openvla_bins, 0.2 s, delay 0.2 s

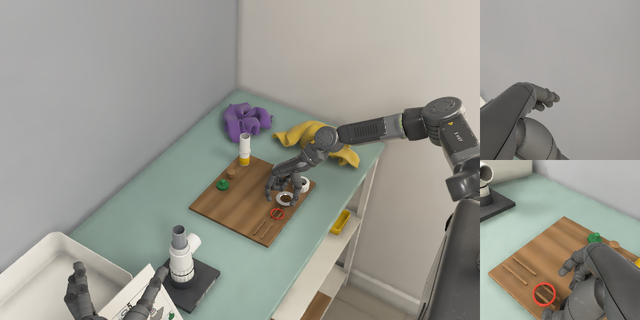R 117 112 1503, -13 95 29, -96 -19 19, 33, tips 15 13 124, 15 80 125, 7 44 74, -10 40 66, -22 39 59. L -171 161 749, 2 -78 62, 100 4 1, 96, tips 15 12 123, 21 -106 124, 4 -106 125, -13 -107 122, -28 -104 102. Base. Camera 1142, 2 -75 -66

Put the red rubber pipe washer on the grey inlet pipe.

125 139 132 128 128 128 89 128 128 128 128 128 128 128 128 128 128 128 128 128 128 128 128 128 128 128 128 128 255 128 128 128 128 128 128 128 128 128 128 128 128 128 128 128 128 128 128
